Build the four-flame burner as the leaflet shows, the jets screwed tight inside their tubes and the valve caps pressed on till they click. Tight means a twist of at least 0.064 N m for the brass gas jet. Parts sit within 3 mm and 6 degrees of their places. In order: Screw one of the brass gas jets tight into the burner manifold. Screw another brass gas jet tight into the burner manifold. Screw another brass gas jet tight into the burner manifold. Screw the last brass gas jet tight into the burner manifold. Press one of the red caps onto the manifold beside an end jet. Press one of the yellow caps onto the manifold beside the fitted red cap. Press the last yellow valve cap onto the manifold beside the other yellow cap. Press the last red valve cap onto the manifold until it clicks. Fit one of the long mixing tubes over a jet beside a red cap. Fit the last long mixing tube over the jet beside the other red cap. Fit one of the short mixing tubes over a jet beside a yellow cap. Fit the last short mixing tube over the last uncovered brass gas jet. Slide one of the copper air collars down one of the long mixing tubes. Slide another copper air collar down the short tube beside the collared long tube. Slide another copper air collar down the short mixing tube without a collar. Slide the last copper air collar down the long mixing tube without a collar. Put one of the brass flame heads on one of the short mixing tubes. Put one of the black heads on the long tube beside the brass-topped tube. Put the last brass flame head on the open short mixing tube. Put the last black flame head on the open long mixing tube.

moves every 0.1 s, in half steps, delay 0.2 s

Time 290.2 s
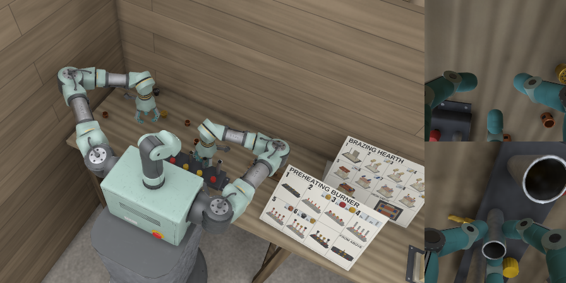C553 R525817458501600501443502418017t500483646i514508646m486507647e589754429 L454805506500600500474500597044t500530646i526485646m474485647e388733485

Rt500504498i495497498m505498498
Rt500501500i499500500m501500500
Rt500498500i501501500m499501500
Rt500497500i502501500m497501500
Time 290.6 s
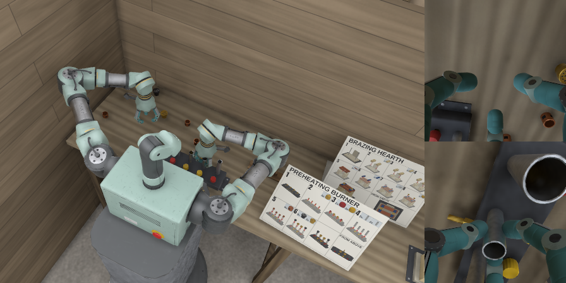C553 R524817458501600502443502418018t500482646i515508646m486508647e589754430 L454805506500600500474500597044t500530646i526485646m474485647e388733485

Rt500496500i503502500m496502500
hold
Ri503502500m496502500
Rm498502500
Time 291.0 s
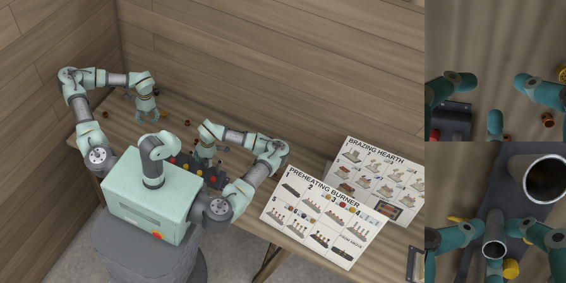C553 R524818458501600502443502418025t500479646i517510647m482509647e589754429 L454805506500600500474500597044t500530646i526485646m474485647e388733485

Rt500499500
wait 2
R501478496
R501458499t500496500i504502500m496502500
R501438501t500493500i506504500m494504500
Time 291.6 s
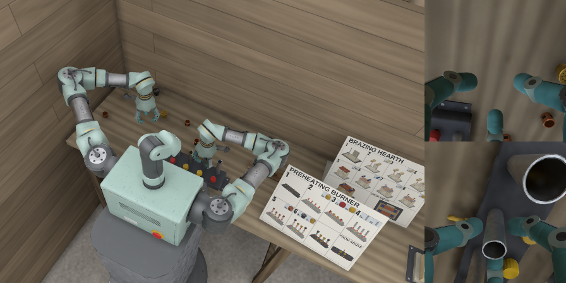C553 R524818458501600502443502418030t500477646i520511647m480511647e589754430 L454805506500600500474500597044t500530646i526485646m474485647e388733485

R499434510m495503500
R492446537500496500500
R486468570499492501500
R478494601497488500500i501500500
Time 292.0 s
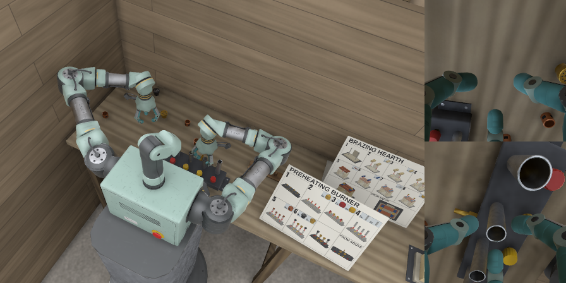C553 R525810458501600502443502418041t500471646i524514647m475514647e589749430 L454805506500600500474500597044t500530646i526485646m474485647e388733485

R477514619497488500500
R475530625500486500500
R476542624500486500500
R477558611501486501500
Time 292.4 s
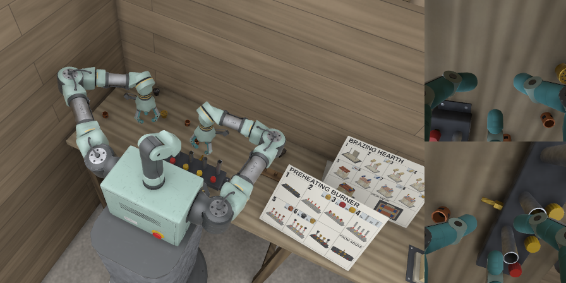C553 R521807473500600500448500415044t500470646i526515647m474515647e581745436 L454805506500600500474500597044t500530646i526485646m474485647e388733485

R481566595501488501500
R489566567501490501500
R494556538
R499534516503496500500
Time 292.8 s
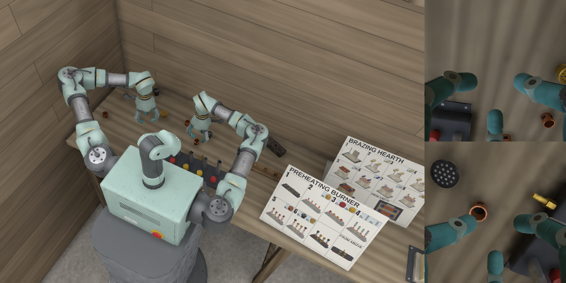C553 R517816493500600499455499411044t500470646i526515647m474515647e567749443 L454805506500600500474500597044t500530646i526485646m474485647e388733485

R500516503
hold
hold
hold
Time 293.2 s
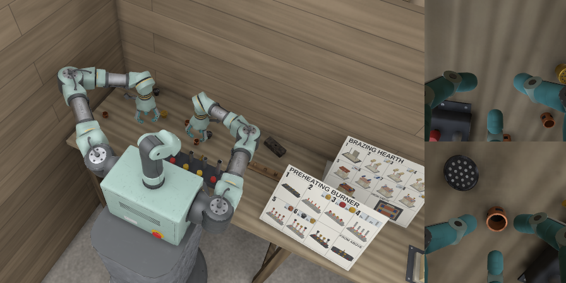C553 R516823498500600499457499410044t500470646i526515647m474515647e562754445 L454805506500600500474500597044t500530646i526485646m474485647e388733485

R497510494500488500500t500503500i498499500m502499500
R496522493500474500500t500503499i495497498m505497498
R494538492500462500500t500502500i498499500m501499500
R496544493501458499500t500503500i496498499m504497499
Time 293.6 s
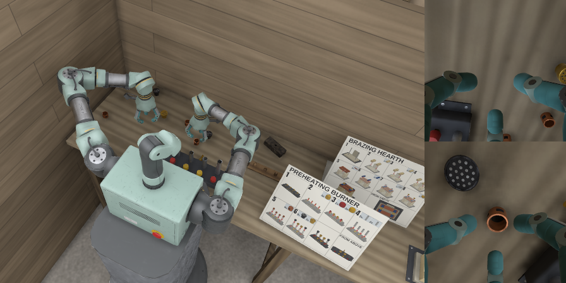C553 R516824498500600500458500409043t500471646i526515647m475515647e562754445 L454805506500600500474500597044t500530646i526485646m474485647e388733485

R498544493501468499500t500499501i501501501m499500501
R500536494t500499500m499501500
R500522494t500499500
R500510497i501500500m499501500
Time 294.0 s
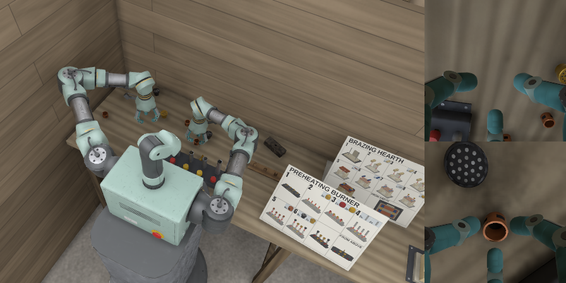C553 R516830498500600500477500403036t500474646i522513646m478512646e561757445 L454805506500600500474500597044t500530646i526485646m474485647e388733485

hold
Rt500504500i496498500m503498500
Ri496498500m504498500
Rt500505500i496498500m504498500
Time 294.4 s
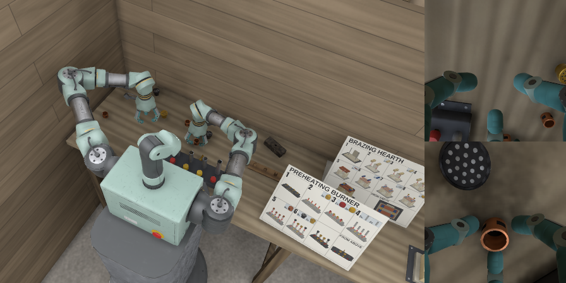C553 R515834497501600500482500402039t500472646i524514646m477514646e561759445 L454805506500600500474500597044t500530646i526485646m474485647e388733485

Rt500505500i496497500m504498500
Rt500504500i496498500m504498500
Rt500505500i496498500m504498500
Rt500502499i498499499m502499499
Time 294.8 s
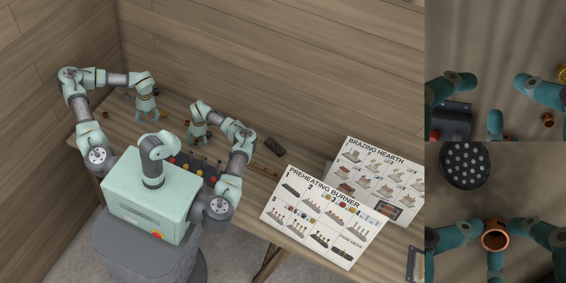C553 R515834497501600500482500402029t500478646i519511647m481511646e561760445 L454805506500600500474500597044t500530646i526485646m474485647e388733485

Rt500505497i493496496m507496496
Rt500509495i488493493m512492493
Rt500511495i486492493m514492493
Ri487493494m513492494
Rt500510496
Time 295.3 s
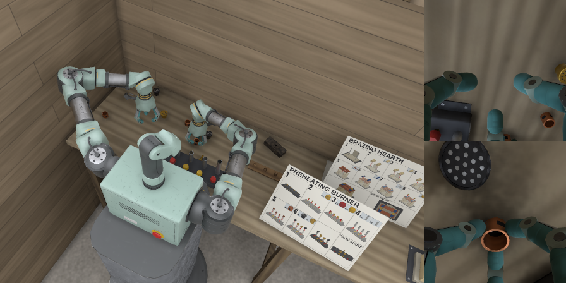C553 R515834497501600500482500402024t500480646i517510646m482510646e561760445 L454805506500600500474500597044t500530646i526485646m474485647e388733485

hold
hold
R501478496
R503456494500502500500
R508424486500504500500
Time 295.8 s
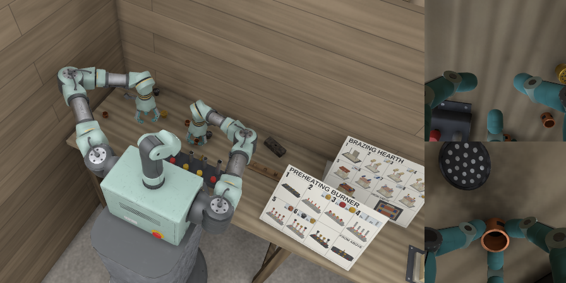C553 R515834497501600500482500402024t500480646i517510646m482510646e561760445 L454805506500600500474500597044t500530646i526485646m474485647e388733485

R515404473500508500500
R526394450500512500500
R535394431499514501500
R545402415499514501500
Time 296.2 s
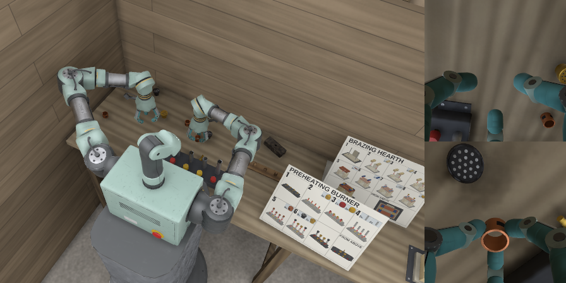C553 R517822495501600500479500402024t500480646i517510646m482510646e564753445 L454805506500600500474500597044t500530646i526485646m474485647e388733485

R550408407499514501500e584456453
R553418401500514500500e581458447
R554424397500514500500e582460440
R557434394499514499500e576464437
